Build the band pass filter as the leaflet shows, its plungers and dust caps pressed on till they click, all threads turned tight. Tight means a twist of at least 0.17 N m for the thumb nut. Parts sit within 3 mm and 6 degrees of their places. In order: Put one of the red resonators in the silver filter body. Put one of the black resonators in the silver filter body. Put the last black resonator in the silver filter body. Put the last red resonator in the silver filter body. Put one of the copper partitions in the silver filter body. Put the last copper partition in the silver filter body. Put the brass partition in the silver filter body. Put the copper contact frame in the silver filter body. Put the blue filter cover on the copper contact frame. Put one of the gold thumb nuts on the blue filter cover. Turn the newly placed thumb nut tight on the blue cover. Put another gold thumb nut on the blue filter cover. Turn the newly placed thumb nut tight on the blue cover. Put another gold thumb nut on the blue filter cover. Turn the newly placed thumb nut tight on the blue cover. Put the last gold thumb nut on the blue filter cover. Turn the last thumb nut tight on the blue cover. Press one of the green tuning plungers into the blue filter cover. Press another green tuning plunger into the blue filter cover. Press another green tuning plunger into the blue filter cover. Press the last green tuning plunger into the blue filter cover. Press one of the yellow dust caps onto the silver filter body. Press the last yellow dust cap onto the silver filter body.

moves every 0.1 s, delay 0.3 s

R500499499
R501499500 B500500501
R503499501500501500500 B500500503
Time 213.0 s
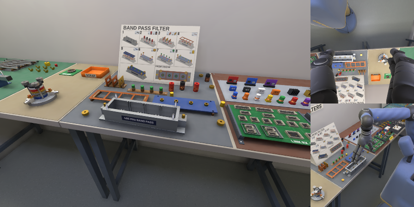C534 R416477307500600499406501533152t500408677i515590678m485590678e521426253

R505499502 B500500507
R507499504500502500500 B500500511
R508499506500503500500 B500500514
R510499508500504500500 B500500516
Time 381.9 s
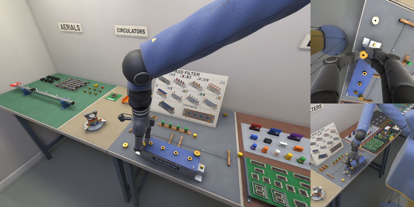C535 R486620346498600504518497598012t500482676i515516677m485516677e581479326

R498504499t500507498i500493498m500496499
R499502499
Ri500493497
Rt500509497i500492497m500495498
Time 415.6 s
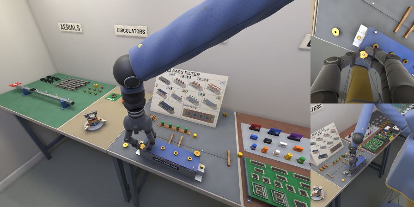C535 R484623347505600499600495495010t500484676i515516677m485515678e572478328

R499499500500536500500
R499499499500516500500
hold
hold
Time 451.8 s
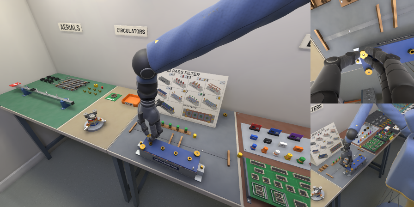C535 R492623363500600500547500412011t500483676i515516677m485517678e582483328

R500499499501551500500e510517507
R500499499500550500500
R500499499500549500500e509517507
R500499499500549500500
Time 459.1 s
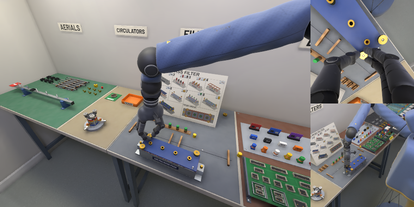C535 R493623362497600499405497470009t500483676i515512676m485517678e594500335

Rt500505498i500497499m500495499
Rt500499500i500501500m500501500
R497499503t500498500i500502500m500502500
Rt500498500i500502500m500504500
Ri500502499m500504500
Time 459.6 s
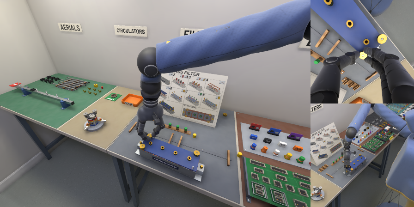C535 R493623363497600498404497471012t500481677i515514677m485517679e594500335

hold
Rt500500499
hold
hold
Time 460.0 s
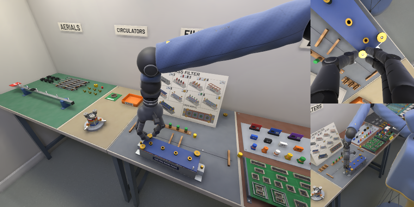C535 R493623363497600499404497471019t500478676i515518677m485521679e594500335

Ri500498500
Ri500498499
hold
R499497500i500498499
R499489500i500497499
R500479500t500495500i500504500m500506500
R504465499500498500500i500507501m500505500
R511458499500496500500t500495501i500508502e511474483
R526463501501493499500
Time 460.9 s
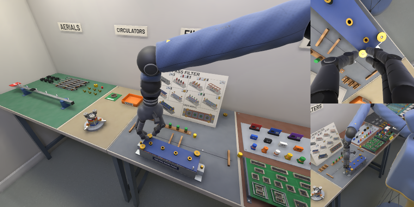C535 R493620363497600499404497471018t500478676i515517676m485522679e595498333

R540474503501491499500i500503501
R550488503501489499500
R554496504501487499500e541496477
R555499504501485499500e540497476
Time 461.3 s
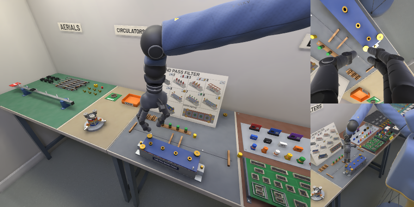C535 R502605364497600500407497464030t500473677i515525678m485526679e605488325

R555499504501484499500e540498474
R555499504502484499500e539499473
R555499503502484499500e538500473
R555499503502485499500e536501472
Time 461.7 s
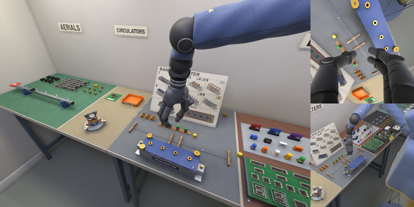C535 R528603366497600501418498443031t500473677i515526678m485526679e622486313

R555499504502485499500e535503472
R555499504502484499500e534504471
R555498504502484499500e532504470
R556499504501484499500e531505470
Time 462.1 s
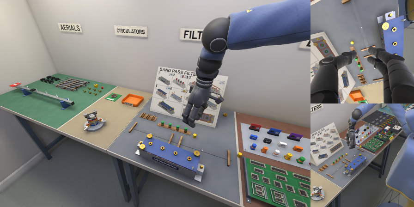C535 R549603367497600503431500428031t500473677i515526678m485526679e638487301

R555499505501484500500e528506472
R553499511502484500500e523506476
R549498519502484499500
R542498531502484499500
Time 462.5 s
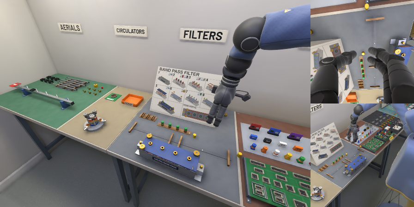C535 R573603369496600504451501413031t500473677i515526678m485526679e651488288

R533499542502485500500
R526499549502485500500e488504520
R522499552502484500500e481501525
R519498552503484500500
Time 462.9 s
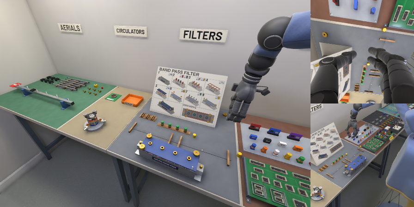C534 R594603380493600505473503404031t500473677i515526678m485526679e654491286

R519499551503484500500
R520504550502485500500
R517512546502487500500e482524535
R511528535502489500500e491533530
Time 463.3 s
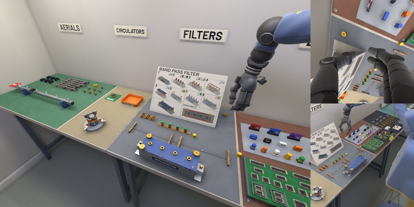C535 R604603402490599505496505400031t500473677i515526678m485526679e646491296

R507541522502491500500
R502548510502493499500
R498547503502496499500
R496536500
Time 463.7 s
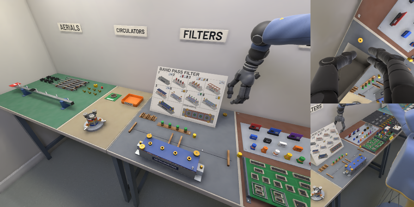C535 R612612418488599504515506401031t500473677i515526678m485526679e641502308

R497523499501500500500
R497510499
R498502499
hold
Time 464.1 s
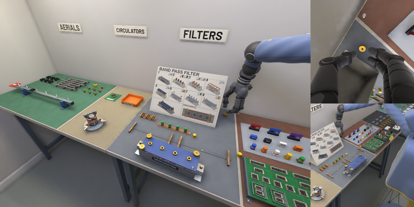C535 R612630420488599505520507402031t500473677i515526678m485526679e642511311

hold
R498506501
R498513502
R498514502
